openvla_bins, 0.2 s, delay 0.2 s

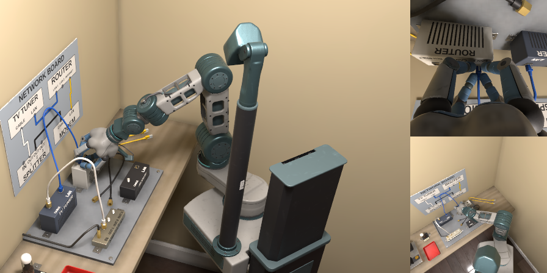R -409 74 1816, -72 48 50, -58 -4 -81, 17, tips 0 -21 156, 20 0 157, 0 15 156, -16 0 156. Base. Camera 1312, 7 -79 -61

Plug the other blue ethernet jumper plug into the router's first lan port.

131 123 124 128 128 128 7 128 126 130 133 128 129 128 128 128 128 128 128 128 128 128
